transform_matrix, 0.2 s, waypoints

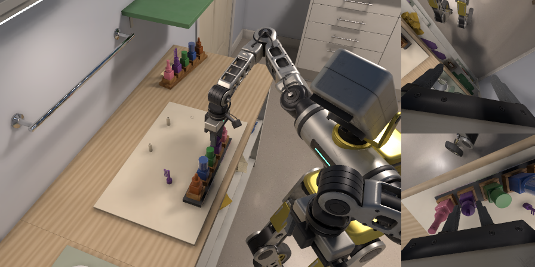R 254 -373 911, -1 0 -100, 76 65 -1, 38. L 329 234 1204, 0 0 -100, 0 100 0, 110. Base. Camera 640 445 1837, -26 -66 -70, -94 35 1
right matrix: -0.646 0.763 -0.005 0.254 0.763 0.646 -0.002 -0.373 0.002 -0.005 -1.000 0.911; gripper: 0.038
left matrix: -1.000 0.000 0.000 0.329 0.000 1.000 -0.001 0.234 0.000 -0.001 -1.000 1.204; gripper: 0.110
base: 0.000 0.000 0.000

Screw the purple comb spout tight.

right matrix: -0.987 0.164 -0.001 0.254 0.164 0.987 -0.005 -0.373 0.000 -0.005 -1.000 0.911; gripper: 0.021
